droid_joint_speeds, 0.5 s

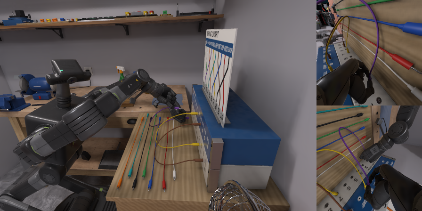R joints 135 15 -94 86 80 -63 -27, 622 27 175, 77 -32 -56, 16 94 -31, 1, tips 18 34 107, 20 56 109, 7 45 63, -11 43 55, -22 42 51. L joints 122 46 -104 93 89 -40 -65, 685 180 36, 81 17 -56, 1 95 30, 1, tips 17 -35 106, 19 -57 108, 7 -46 63, -10 -43 55, -22 -42 50. Torso joints 137. Base. Camera 612 -694 513, -9 91 -41, 100 8 -4

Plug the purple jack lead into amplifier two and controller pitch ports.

[0.00, 0.00, 0.00, 0.00, 0.00, 0.00, 0.00, 1.00, 0.000, 0.000, 0.000, 0.000, 0.000, 0.000, 0.000, 0.000, 0.000, 0.000, 0.000, 0.000, 0.000, 0.000, 0.000, -0.02, -0.02, 0.01, -0.05, 0.03, 0.00, -0.04, 1.00, 0.000, 0.000, 0.000, 0.000, 0.000, 0.000, 0.000, 0.000, 0.000, 0.000, 0.000, 0.000, 0.000, 0.000, 0.000, 0.000, 0.000, 0.000, 0.000]
